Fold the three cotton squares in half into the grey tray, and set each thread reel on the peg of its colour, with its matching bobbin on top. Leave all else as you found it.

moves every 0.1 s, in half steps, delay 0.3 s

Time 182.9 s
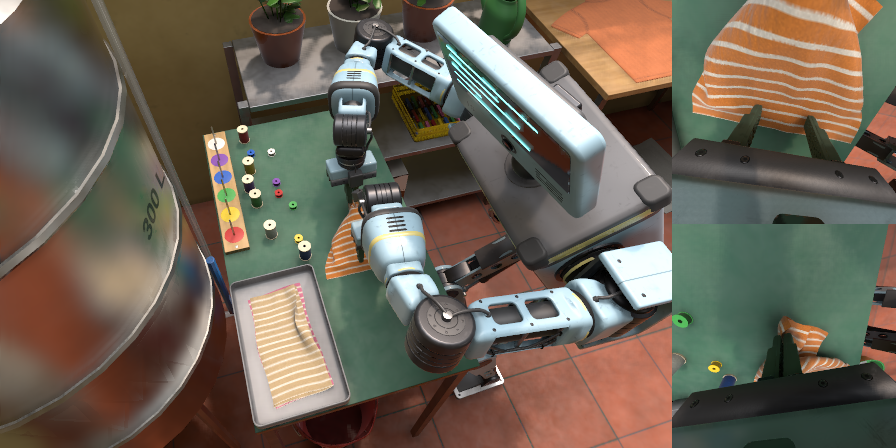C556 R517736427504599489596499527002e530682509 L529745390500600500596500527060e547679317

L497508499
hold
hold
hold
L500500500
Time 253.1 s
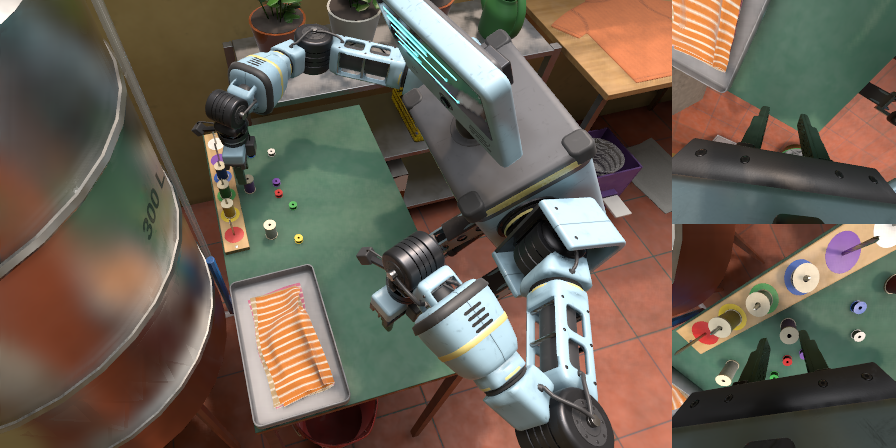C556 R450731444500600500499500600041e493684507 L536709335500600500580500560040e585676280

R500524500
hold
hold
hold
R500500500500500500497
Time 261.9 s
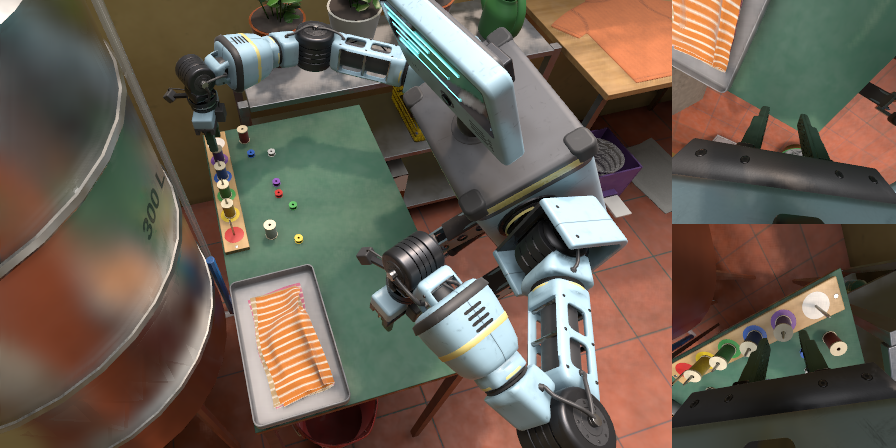C556 R428726468500600500498500600041e494682506 L536709334500600500580500560040e585675280

R504500502e498508501 Le498510501
R517498508502502499500
R533496516
R543494527
R544502540499500498500
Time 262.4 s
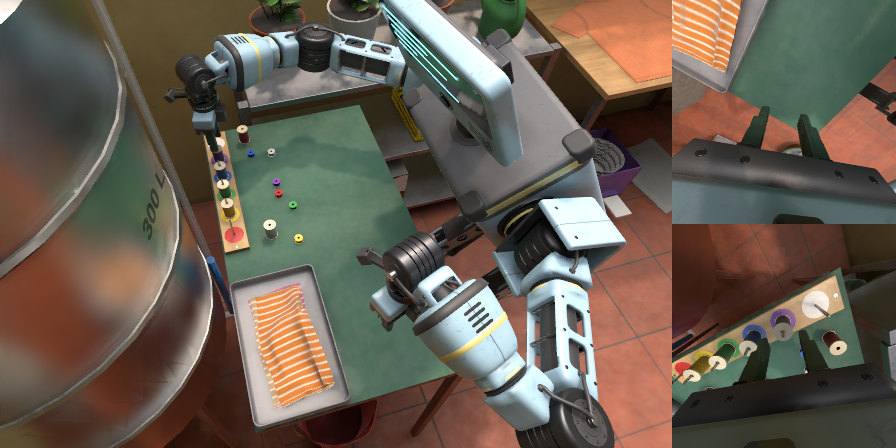C556 R430727469500600501498499600041e494683508 L536710334501600500580500560040e585676280

R538508556
R530514569
R523520572
R516526559
R509536535
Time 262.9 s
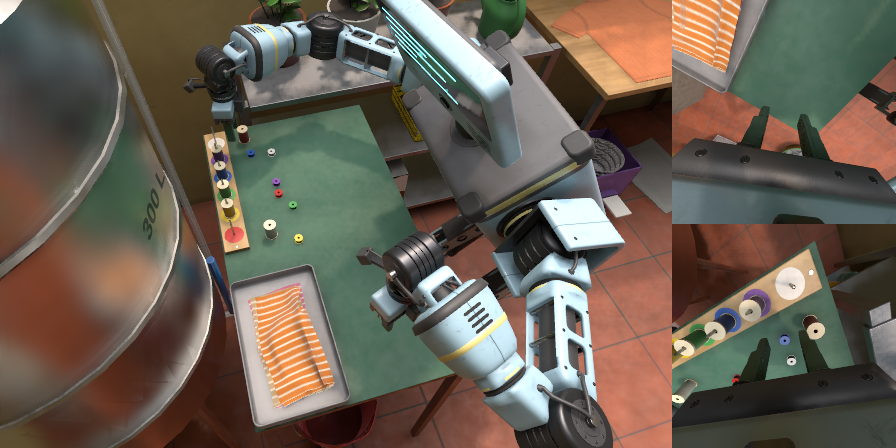C556 R440727481500600500499500600041e501684525 L536709334500600500580500560040e585676280

R502544513
R501546504
R501540502
R500524500
hold
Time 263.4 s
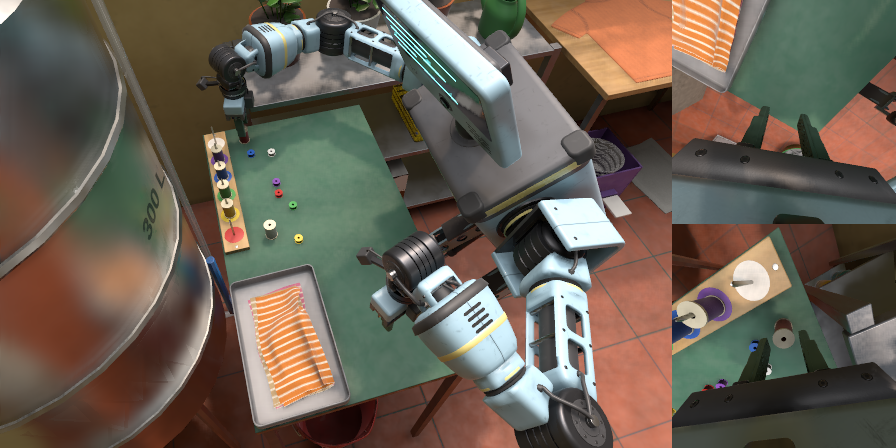C556 R442737490501600500499500600041e506689531 L536709334500600500580500560040e585676280

hold
hold
R500500500500500500497
hold
R502500499500500500497
hold
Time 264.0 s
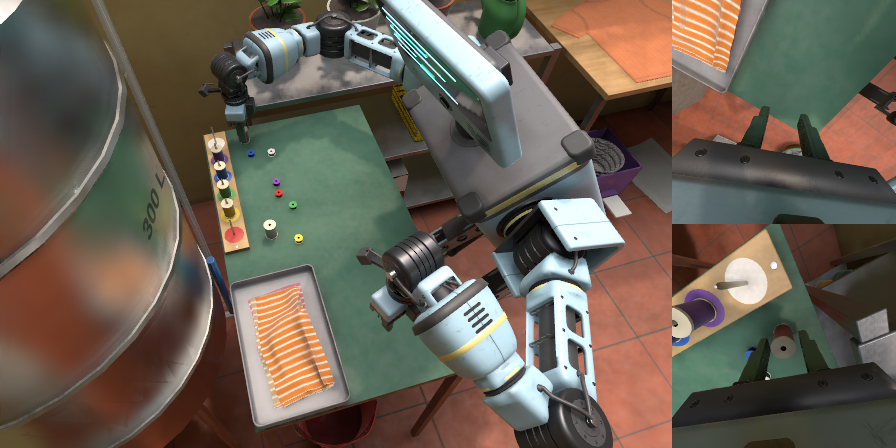C556 R442740490501600500499500600039e506690531 L536709334500600500580500560040e585676280

R500500500500500500497
hold
R500500500500500500497
hold
R500500500500500500497
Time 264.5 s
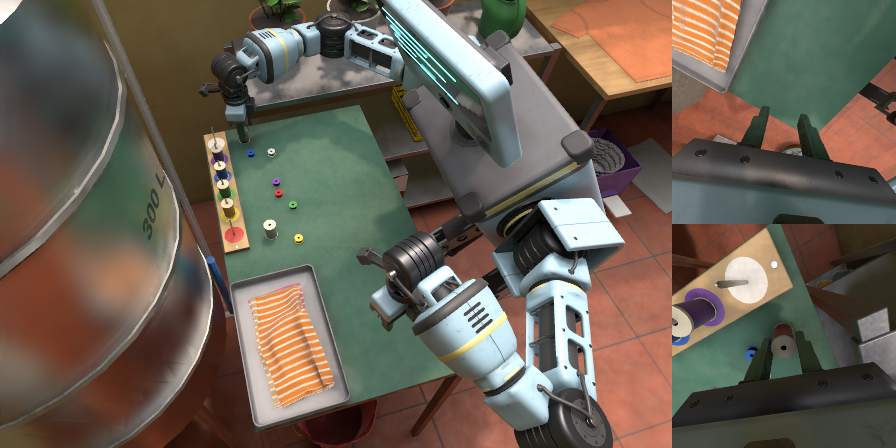C556 R442740490500600500499500600032e506690532 L536709334500600500580500560040e585676280

hold
R500500500500500500497
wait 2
R500486500
R500470500
R499456498
R499450498
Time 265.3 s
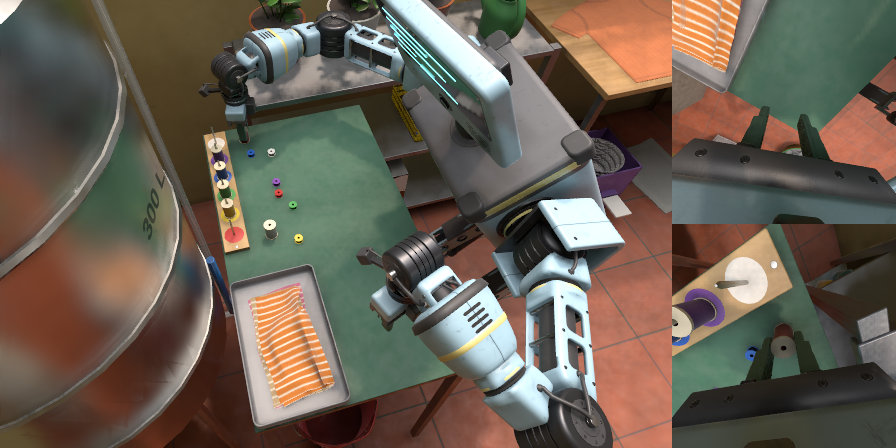C556 R442739490501600501499499600029e506690532 L536709334500600500580500560040e585676280

R500446493e494474492
R500444483
R500446461
R501452441
R503466430
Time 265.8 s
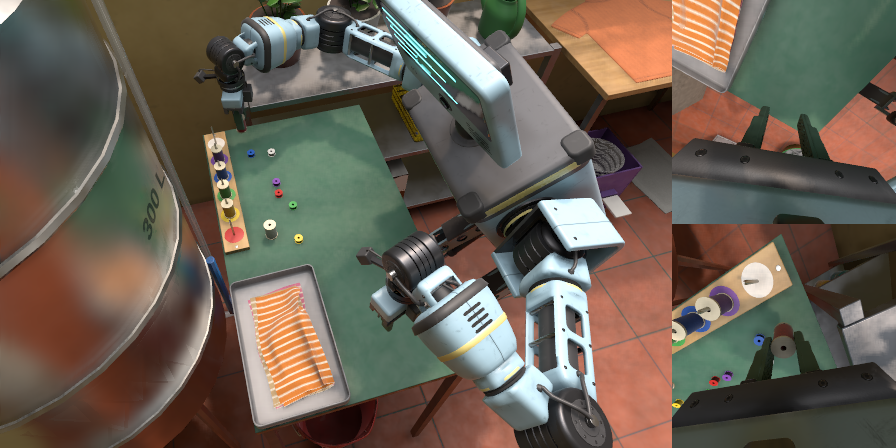C556 R443726488500600500499500600029e505684530 L536709335500600500580500560040e585676280

R503480427
R502492428
R503496430498500501500
R503500430
R503500427e480490453
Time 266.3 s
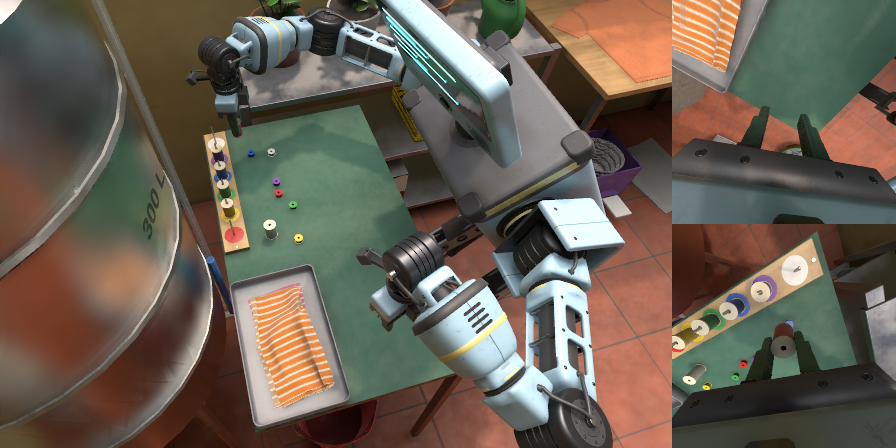C556 R443717470501600501499499600029e498680519 L536709334500600500580500560040e585676280

R502500426
R503498423
R503498423
R504500425
R503500423
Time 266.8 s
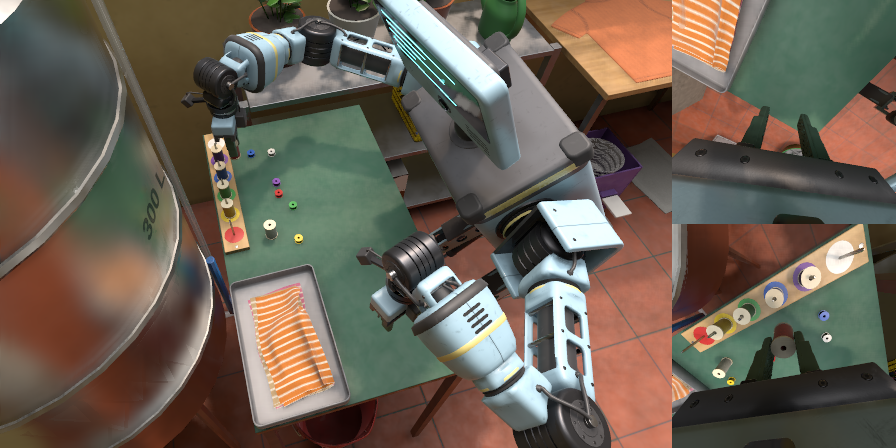C556 R444717449500600500499500600029e493679505 L536709334500600500580500560040e585677280

R503500423
R503500423
R502500426
R503500427
R503500430
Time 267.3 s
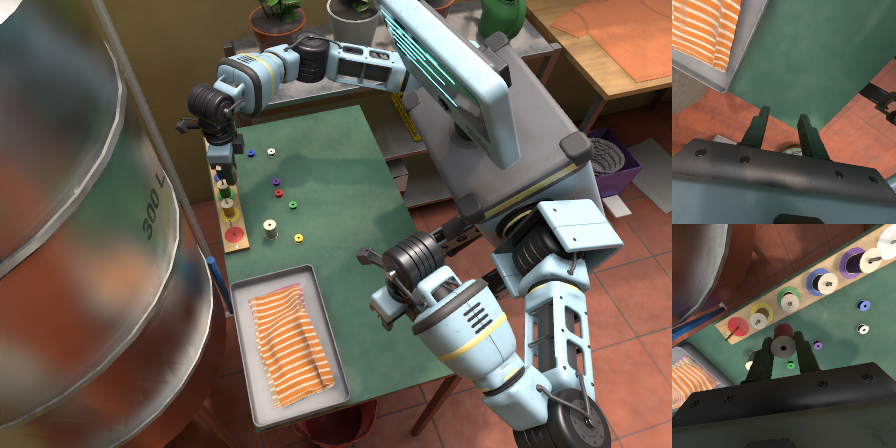C556 R445717428501600500499500600029e490678487 L536709334500600500580500560040e585677280

R501502438498498501500
R501504448
R502506460
R501506470
R500504486
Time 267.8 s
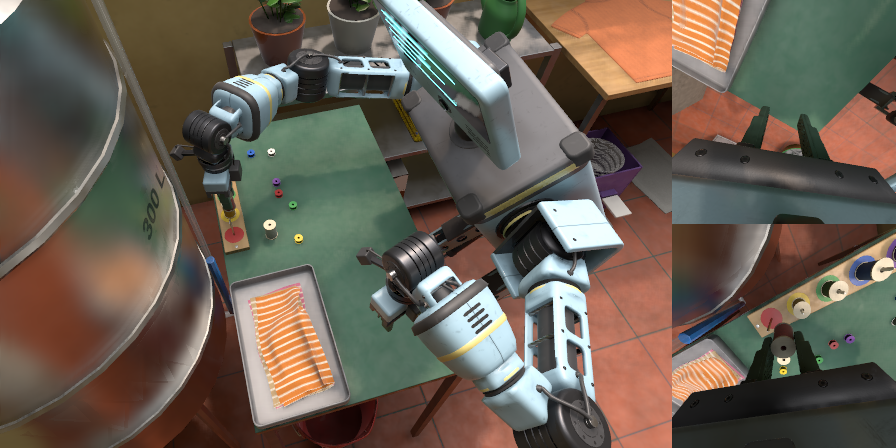C556 R445717410500600499498501600029e491678470 L536709334500600500580500560040e585677280

R499502496
hold
hold
hold
R500502500501500502500
R498504501503502501500
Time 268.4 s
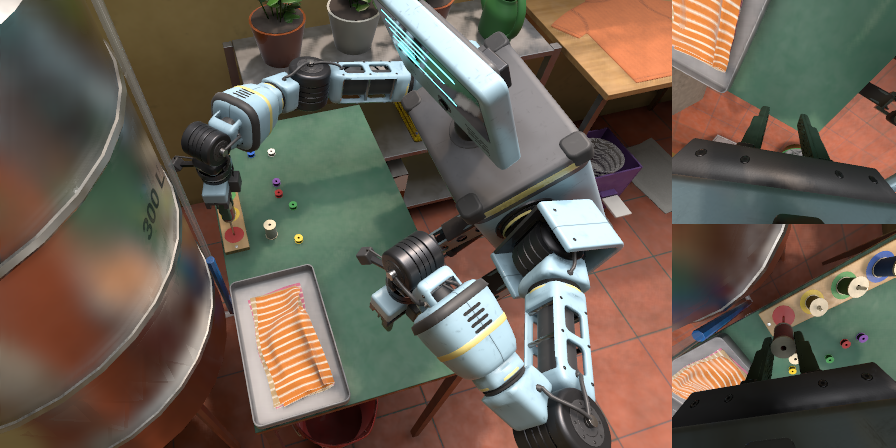C556 R445718406500600499498501600029e491678466 L536709334500600500580500560040e585677280

R498508501
R500510500500500500500
R500512500
R500512500
R500512500
R500510500
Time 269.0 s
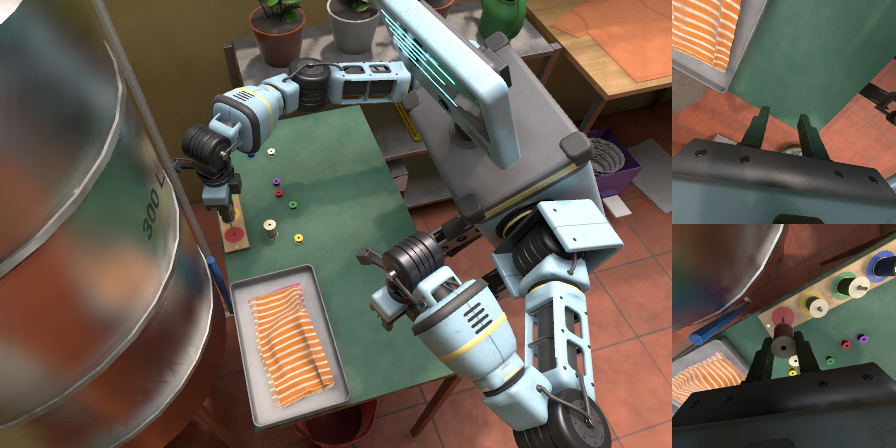C556 R445720406500600500498500600029e491679466 L536709334500600500580500560040e585677280

R500510500
R500510500
R500510500
R500510500
R500510500
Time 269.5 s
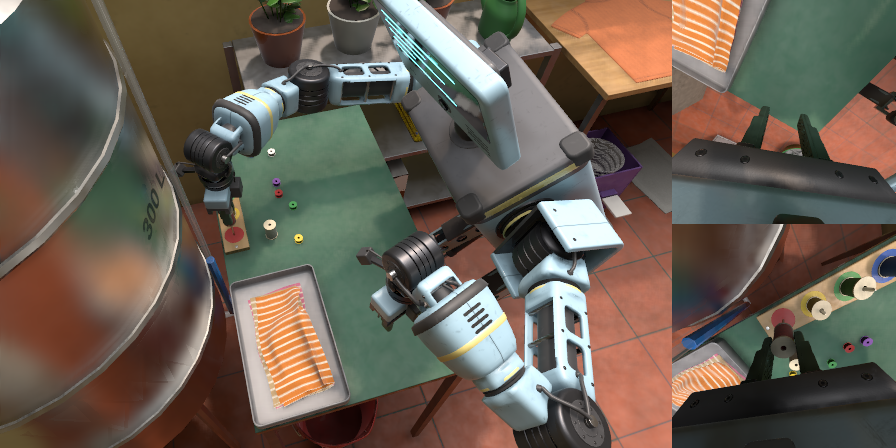C556 R445723406500600500498500600029e491680466 L536709334500600500580500560040e585677280

R500512500
R500512500
R500510500
R500510500
R501510502
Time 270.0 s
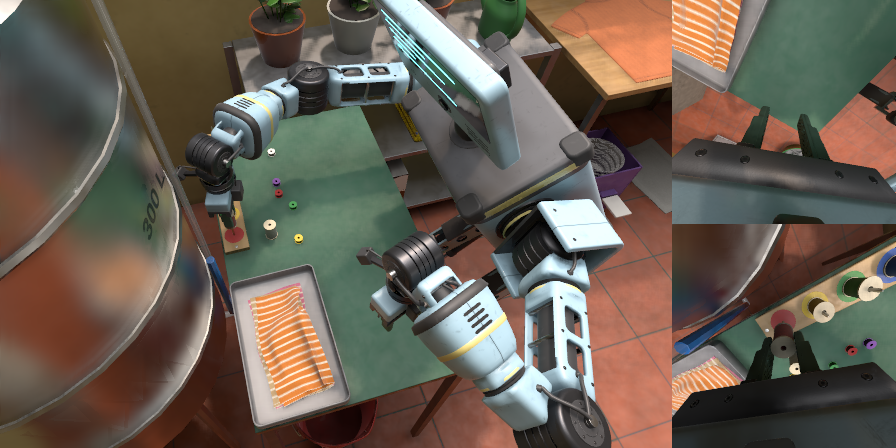C556 R445726406500600500498500600029e491682467 L536709334500600500580500560040e585677280

R501510502
R500510500
R500512500
R500512500
R500512500
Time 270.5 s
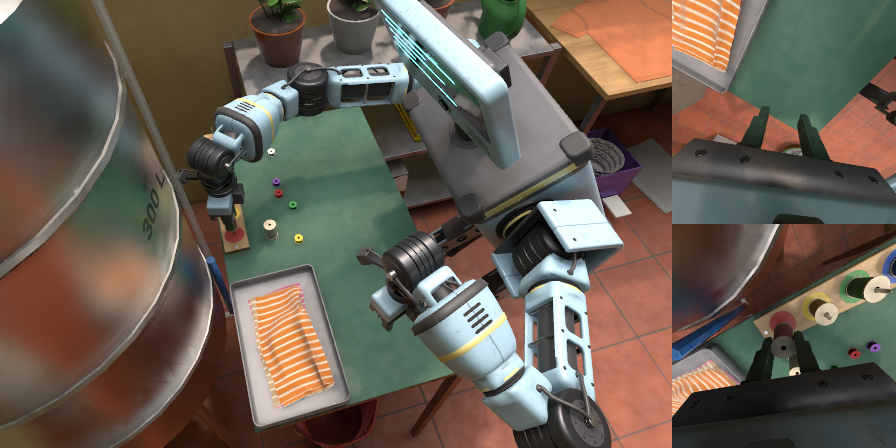C556 R445729407500600500498500600029e491684468 L536709334500600500580500560040e585677280

R500510500
R500510500
R500510500
R500512500
R500510500
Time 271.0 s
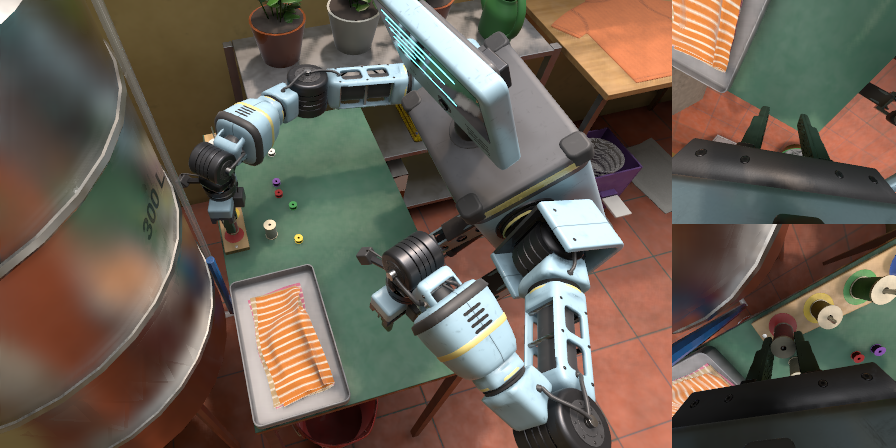C556 R445732407500600500498500600029e490685468 L536709334500600500580500560040e585677280

R500510500
R500510500
R500512500
R500512500
R500510500
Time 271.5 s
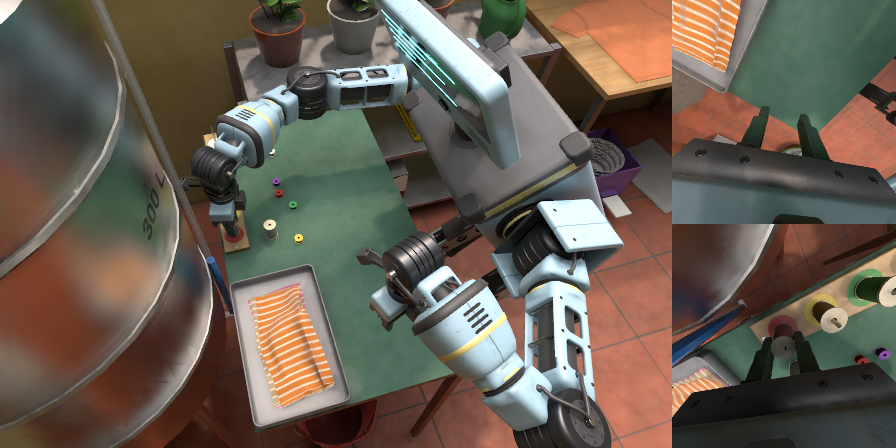C556 R445735407500600500498500600029e490687468 L536709334500600500580500560040e585677280

R500500500
hold
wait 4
R500500500500500500512
hold
hold
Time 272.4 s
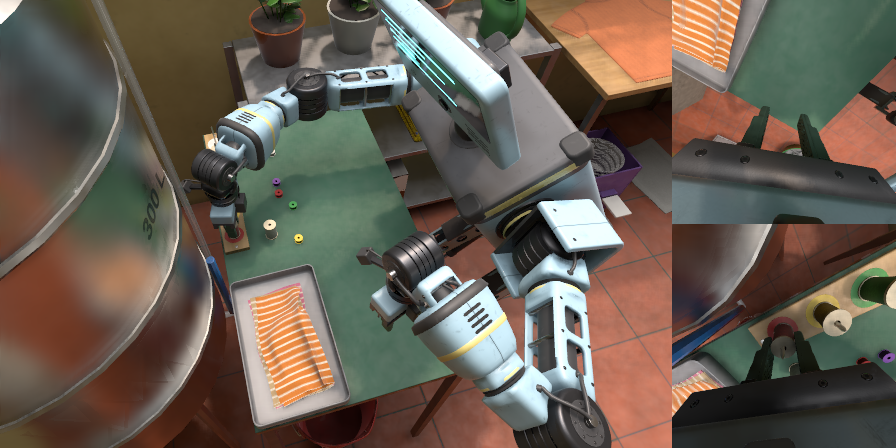C556 R445737407500600500499500600029e490687468 L536709334500600500580500560040e585677280

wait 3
R500498500
R500486500
R500472500
R500460500
R500454500
